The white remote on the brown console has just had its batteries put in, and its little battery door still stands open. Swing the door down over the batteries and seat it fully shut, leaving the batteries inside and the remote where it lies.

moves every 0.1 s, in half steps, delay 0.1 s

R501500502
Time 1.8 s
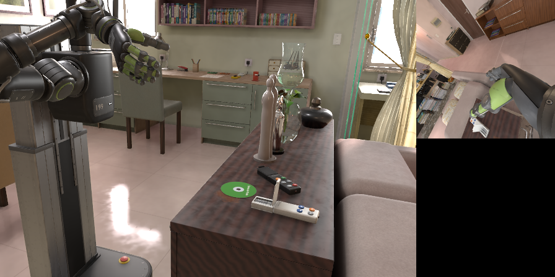C517 R474512432595531507493540409084t516498613i525600610m507602614r489602610l471598591e380528413

Rt506503501i500503499m500501500
Rt532522500i501508497m500508498r500503499
Rt551547488i502520488m499521491r498513494l497504498
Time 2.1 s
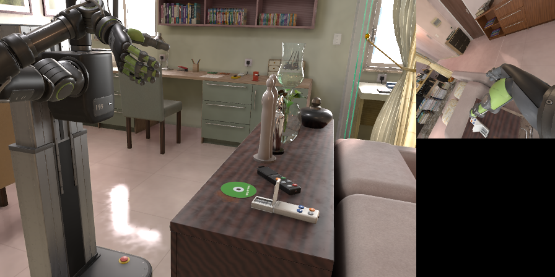C517 R474512431595531507493541409084t517498613i525601610m507602614r489602610l471598591e380528413

Rt546568470i503526481m499527486r496521487l494508495
Rt514574458i503524481m498525484r494526481l490513489
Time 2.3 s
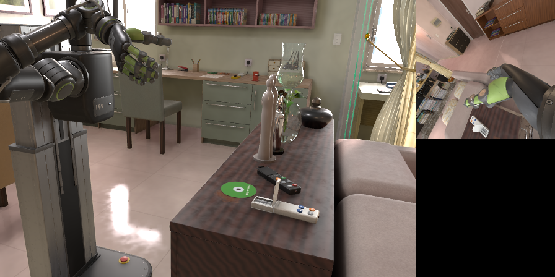C517 R474512432595531507493541409072t557525610i526612604m506616610r488609607l469599590e380528413

Rt490556465i502515486m499515489r495519485l490513487
Ri501504496m499508493l494506494
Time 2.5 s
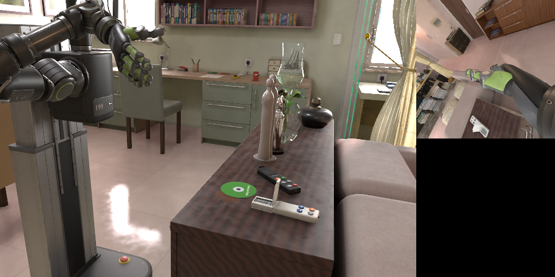C517 R474512431595531507493541409040t572573581i528627593m505632600r484624597l463607584e380528413

Rt490510495i499497503m500504496
Rt494496505i494478517m499482511r500493505
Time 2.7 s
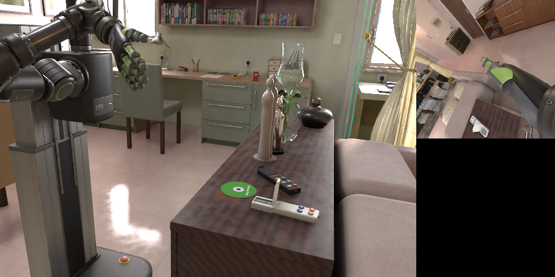C517 R474512431595531507493541409027t562589571i528630589m505635597r482630591l460611579e380528413

Rt491484511i492452523m499443513r502457516l502481512
Rt483473510i494435516m501419487r504425499l508449509
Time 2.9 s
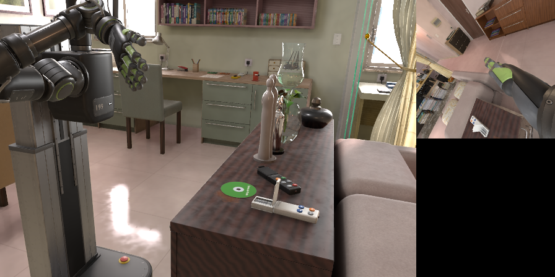C517 R474512431595531507493541409017t557589574i525618600m504627603r482625595l459610580e380528413

Rt474465503i498447506m502435464r505428468l513437485
Rt474469497i500470498m502468463r505458461l511453469
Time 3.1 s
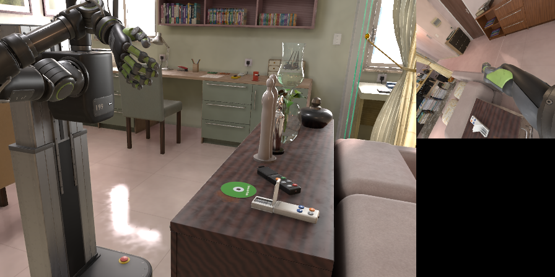C517 R474512432595531507493541409000t547574581i520575614m504567600r484572602l464576593e380528413

Rt482480496r502488473l508481469
Rt490490497
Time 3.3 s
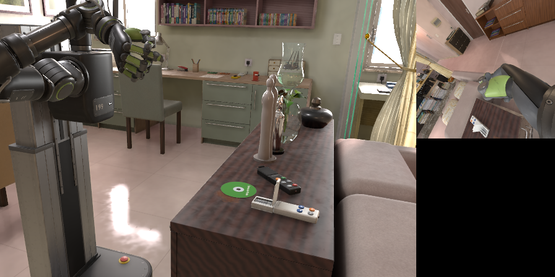C517 R474512432595531507493541409000t531553580i520558611m506551574r488547571l472544568e380528413

Rt495497497i500497499m500500498r500499495
R507504505496498502500t497498499i500496499l500500498
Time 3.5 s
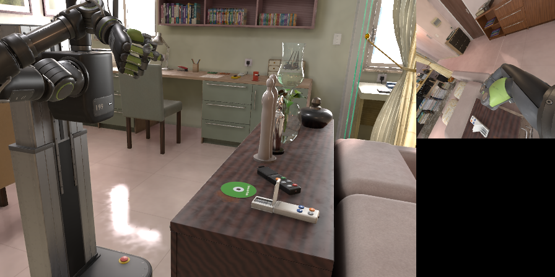C517 R474512432595531507493541409000t525548577i520557611m506550572r488546567l473543559e380528413

R520512508491494504500t499499499
R537526515484488508500i501496499r500500499
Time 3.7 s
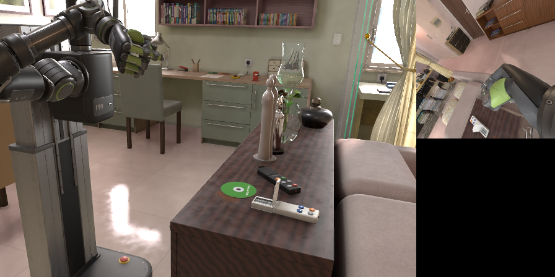C517 R475513432595531507494539408000t523547577i520555610m506550571r488546564l473543558e381527413

R554538518477482512500i500498500
R563546523471478514500i500500501
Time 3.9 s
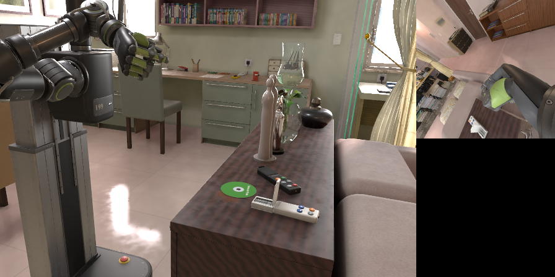C517 R479516433593535509497533406000t523547576i521553610m506550571r488546564l473543558e383526413

R565550524470478515500i500499500
R565550524470478515500
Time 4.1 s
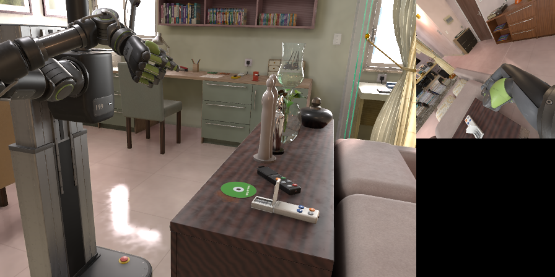C517 R485521436590541513503523403000t523546576i521554610m506550571r488546564l473543558e386523412

R565552524470476515500
R565550524471476514500
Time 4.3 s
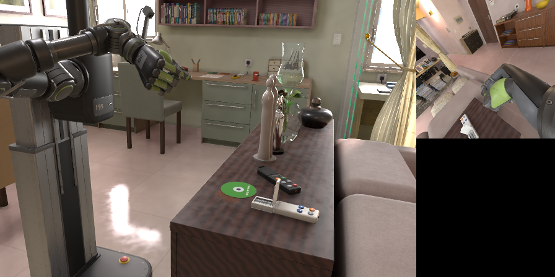C517 R492527438587547515510513401000t523547576i521553610m506550571r488546564l473543558e390521412

R566550525470476515500
R566550525469478513500
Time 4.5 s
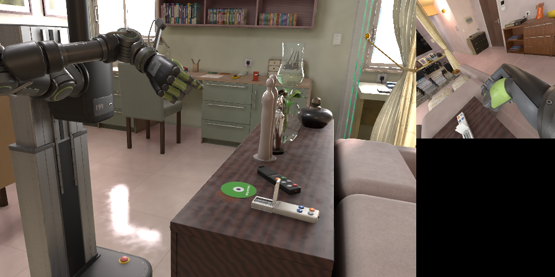C517 R498532440583553517518504402000t523547576i521553610m506550571r488546564l473543558e396519413

R566552525469476513500
R565552524470476515500
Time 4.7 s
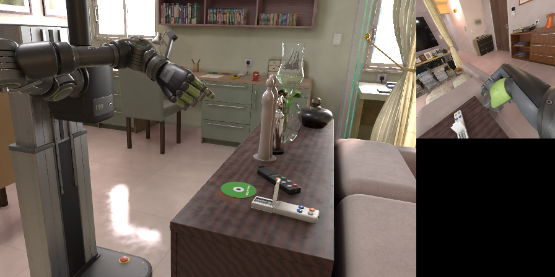C517 R505538443579559517526494404000t523547576i521553610m506550571r488546564l473543558e402516414

R565550524470478515500
R565550524471478514500
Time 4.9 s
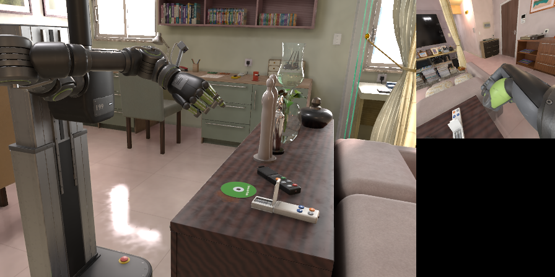C517 R512543445574565517535485407000t523547576i521553610m506550571r488546564l473543558e408514416

R565550524471478514500
R563552524469476513500
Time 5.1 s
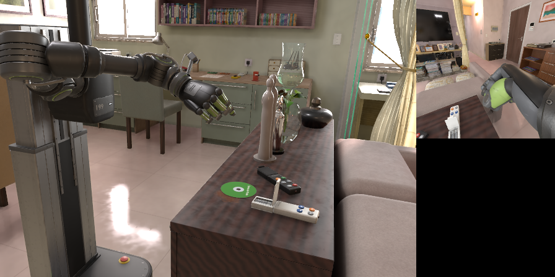C517 R518549447569571516543478412000t523547576i521553610m506550571r488546564l473543558e414513418

R563552524469476513500
R563552524470478515500
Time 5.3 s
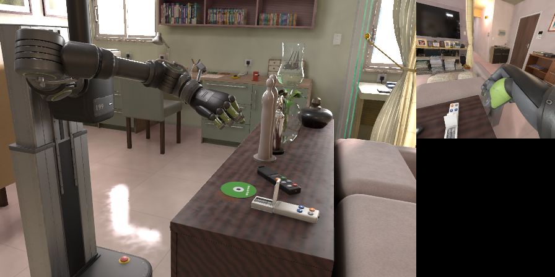C517 R525555450564575514551471419000t523547576i521553610m506550571r488546564l473543558e421512421

R563554524470478515500e563510533
R562556527469476513500e561512537
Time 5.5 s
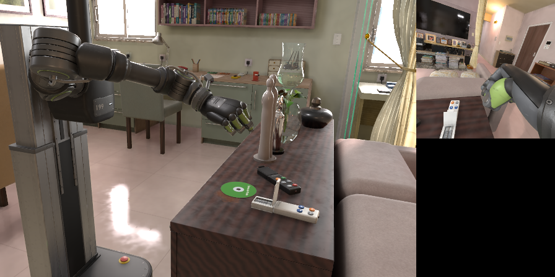C517 R531560452559580510559466427000t523547576i521553610m506550571r488546564l473543558e427513425

R562556525470476512500e558514541
R559554524470478512500e558516545
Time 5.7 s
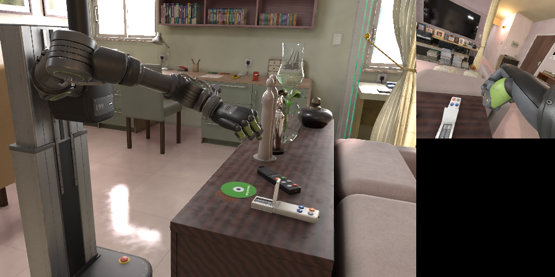C517 R537566454554584506566461436000t523547576i521553610m506550571r488546564l473543558e433514429

R559556524470478515500
R556558524470478515500
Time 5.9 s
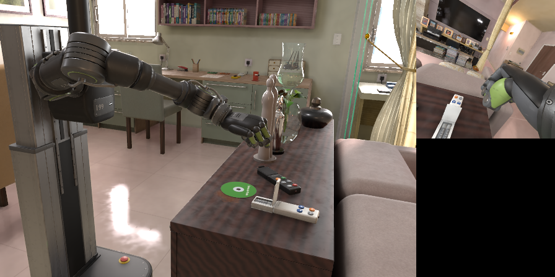C517 R543572456550587501573459446000t523547576i521553610m506550571r488546564l473543558e439516434

R555558522471478514500
R546550520476480510500
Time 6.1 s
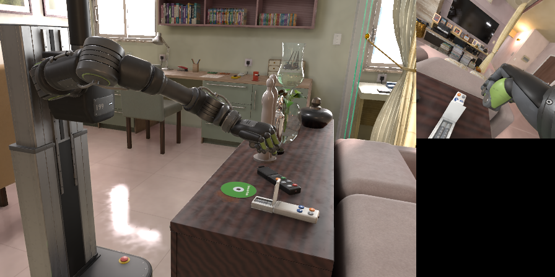C517 R548577458546589497578458454000t523547576i521553610m506550571r488546564l473543558e442517437

R534538514481486507500
R520520508488492504500
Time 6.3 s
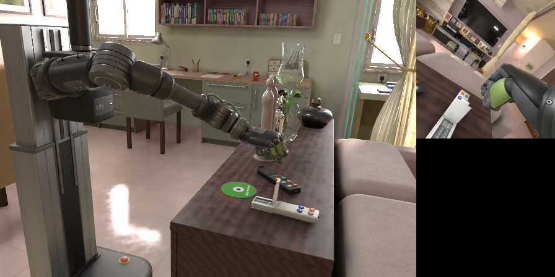C517 R553584460542590491584458465000t523547576i521553610m506550571r488546564l473543558e448522444

hold
R501498502
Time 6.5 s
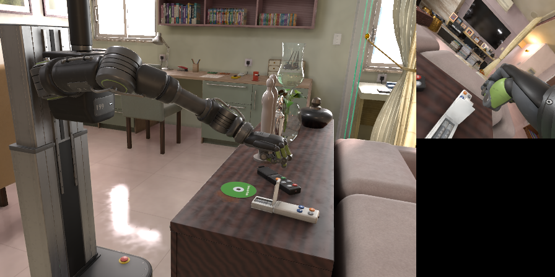C517 R555586461541591489585458469000t523547576i521553610m506550571r488546564l473543558e449522445

hold
hold
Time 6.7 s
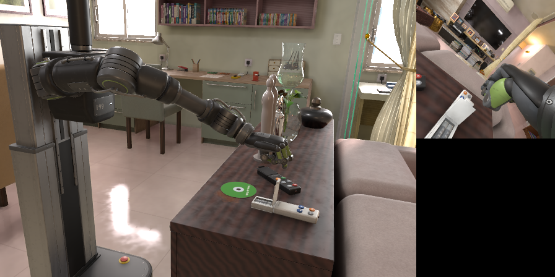C517 R555586461541590489585458469000t523547576i521553610m506550571r488546564l473543558e449522445

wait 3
R497496504
hold
